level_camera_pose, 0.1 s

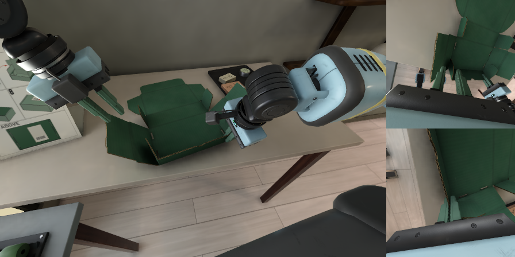R 106 348 279, -12 95 30, -37 -32 87, 2. L -183 227 253, 29 95 13, 87 -32 37, 24. Base. Head -17 48. Camera 395, 0 74 67, 100 0 0
R527587320488595530463468587002 L454557313529595513587468537024 B500500500 E500500

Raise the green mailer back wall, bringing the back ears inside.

R527587320488595529463469587000 L451555315533594511591466521064 E500499
